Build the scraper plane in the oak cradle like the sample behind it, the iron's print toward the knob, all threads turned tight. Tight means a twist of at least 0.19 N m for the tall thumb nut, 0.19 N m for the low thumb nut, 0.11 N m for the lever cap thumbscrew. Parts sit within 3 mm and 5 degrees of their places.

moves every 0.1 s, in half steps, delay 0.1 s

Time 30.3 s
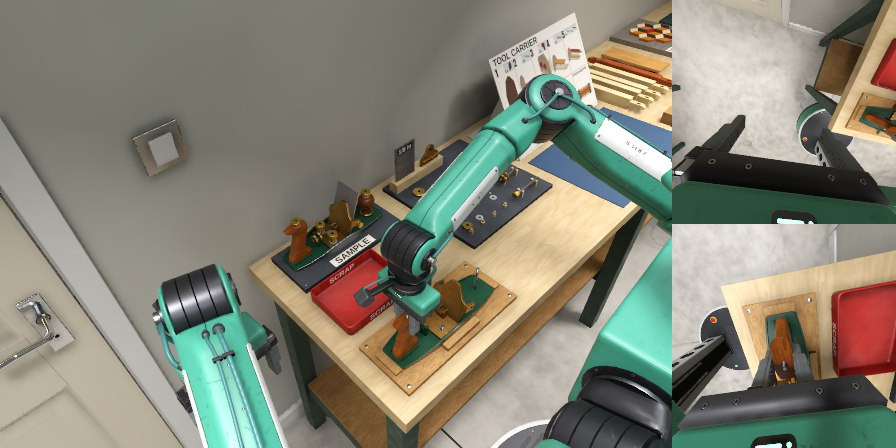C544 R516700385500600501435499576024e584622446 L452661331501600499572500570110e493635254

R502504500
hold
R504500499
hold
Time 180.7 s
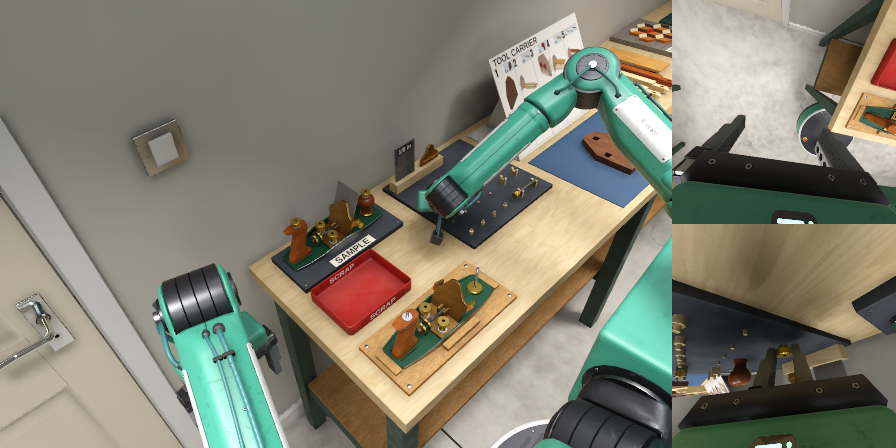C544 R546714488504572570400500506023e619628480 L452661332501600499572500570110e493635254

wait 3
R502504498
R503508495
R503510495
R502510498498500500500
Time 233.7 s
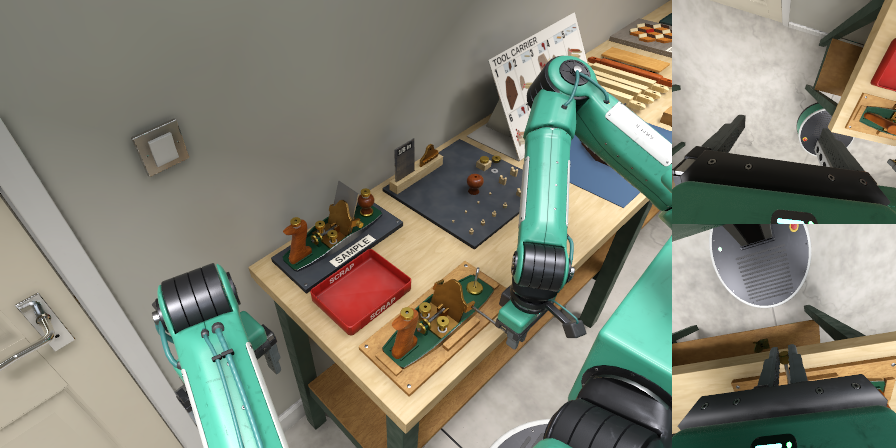C544 R568710380498600501425499434014e597622463 L452661332501600499572500570110e493635254

hold
hold
R502498502
R503498506
R501500508
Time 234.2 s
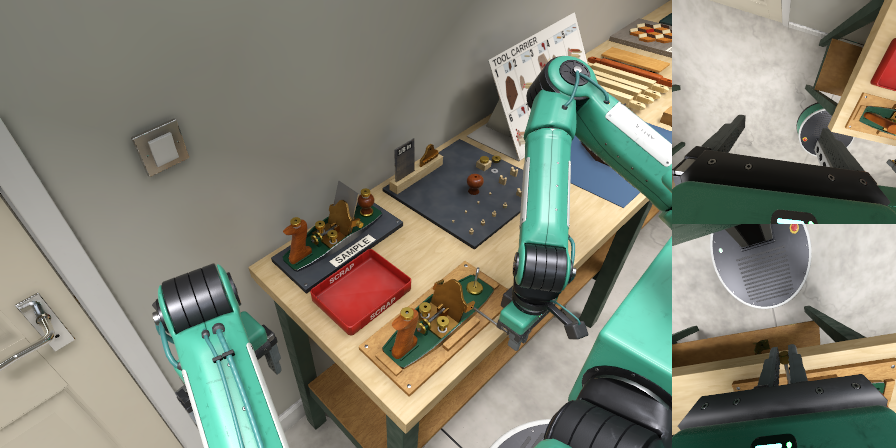C544 R568710380498600500425499434014e597622463 L452661332501600499572500570110e493635254

R499500508
R497498507
R497498507
R499498504
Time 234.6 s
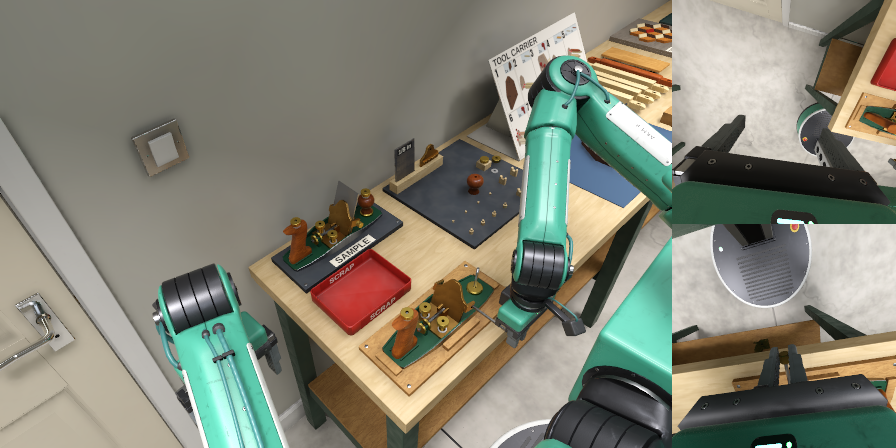C544 R568710381498600500425499434014e598623464 L452661332501600499572500570110e493635254

R500498502
hold
hold
R497498507
R489498516
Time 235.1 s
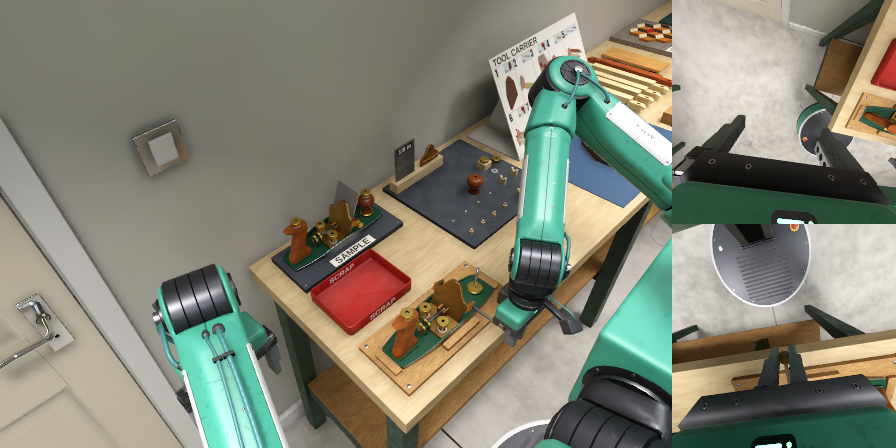C544 R567710382498600500425499434014e599623464 L452661331501600499572500570110e493635254

R477498529
R468498538
R463498543
R465498543
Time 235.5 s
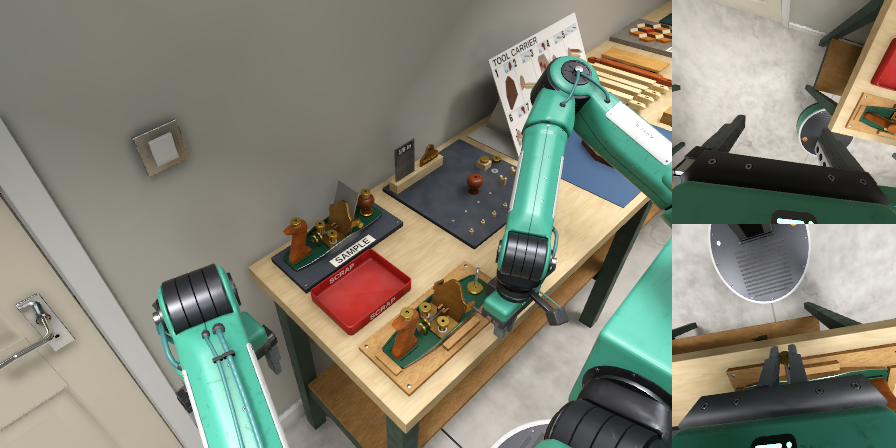C544 R562710388498600500425499434014e601625468 L452661332501600499572500570110e493635254

R472498536e510506510
R480498526
R487498517
R490500514
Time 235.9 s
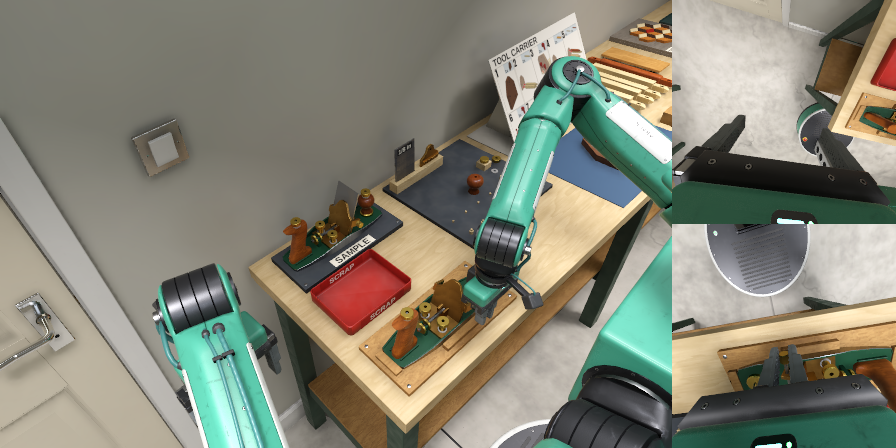C544 R555710395498600500425499434014e604627471 L452661332501600499572500570110e493635254

R492498512
R494498509
R497498507
hold
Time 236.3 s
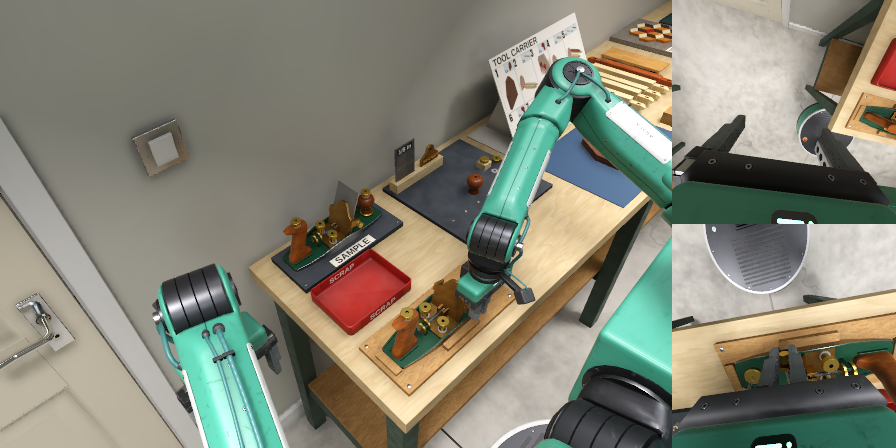C544 R553710398498600500425499434014e604628472 L452661332501600499572500570110e493635254

hold
R502500500500500500511
hold
hold
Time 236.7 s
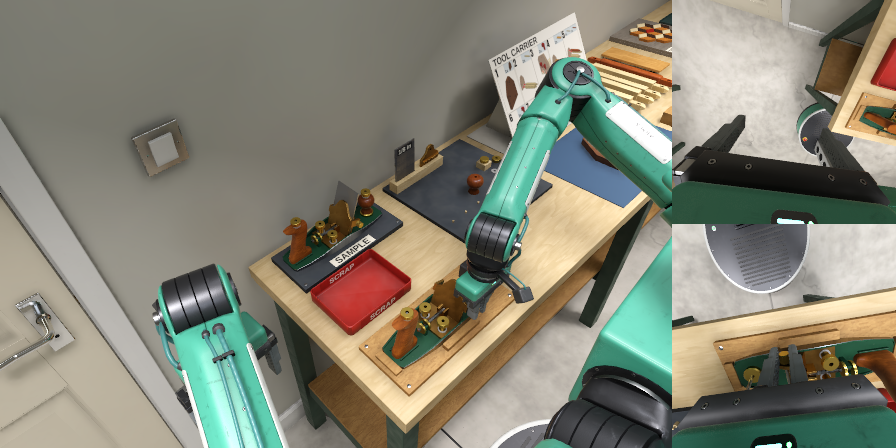C544 R552710398498600500425499434024e605628472 L452661331501600499572500570110e493635254

hold
R504496499
R504484499
R502470500
R502454500
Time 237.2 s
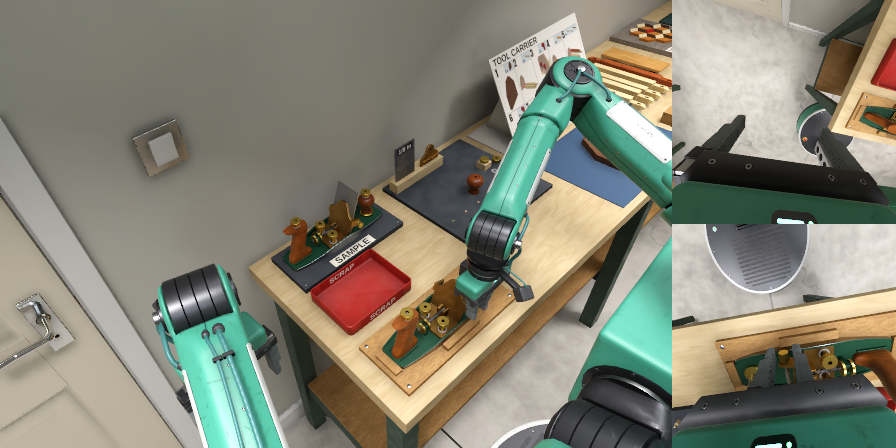C544 R552708398498600500425499434025e605627472 L452661332501600499572500570110e493635254

R503442504500502500500
R498440523500508500500e529472505
R494444548502518502540
R490452571503540504540
